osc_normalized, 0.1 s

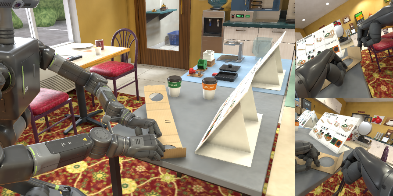R 573 -261 45, 45 37 -81, 89 -10 45, 0, tips 21 44 81, 17 47 124, 6 43 75, -10 40 66, -22 39 60. L 575 -164 11, 40 -49 -77, -77 28 -58, 0, tips 21 -44 80, 17 -49 125, 6 -43 75, -10 -40 66, -23 -39 60. Base. Camera 505 -986 566, 5 92 -40, 100 -7 -4

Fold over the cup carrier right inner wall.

[0.003, 0.041, -0.004, 0.000, 0.000, 0.000, 1.00, 0.000, 0.000, 0.000, 0.001, 0.007, -0.002, 0.000, 0.000, 0.000, 0.000, 0.000, 0.000, 0.000, 0.000, 0.000, 0.000, 0.000, 0.000, 0.000, 0.000, 0.000, 1.00, 0.000, 0.000, 0.000, 0.000, 0.006, -0.008, 0.000, 0.000, 0.000, 0.000, 0.000, 0.000, 0.000, 0.000, 0.000, 0.000, 0.000, 0.000]
